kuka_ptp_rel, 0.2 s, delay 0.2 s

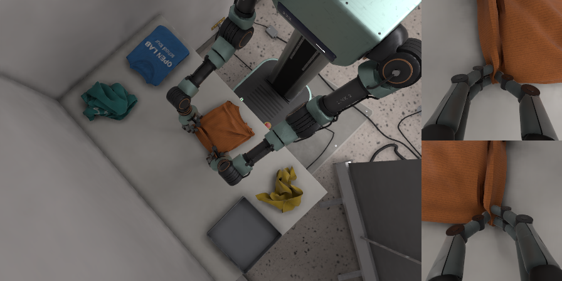R joints 17 -7 66 14 -79 -3, 527 -115 24, 5 38 -92, 100 2 7, 0, tips 0 -9 145, 12 6 147, -12 9 147. L joints 31 -9 43 17 -76 -18, 551 39 22, -5 -38 -92, -96 29 -7, 1, tips 0 13 145, 12 -5 147, -12 -5 147. Torso joints 856. Base. Camera 615 73 1322, -7 -7 -99, -73 69 0

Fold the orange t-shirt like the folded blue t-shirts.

R: PTP_REL {A1 -1.38, A2 0.00, A3 3.71, A4 0.43, A5 -1.41, A6 2.25}
L: PTP_REL {A1 -0.70, A2 -0.07, A3 3.22, A4 -0.10, A5 -3.18, A6 2.76}
L: GRIP(0.0)
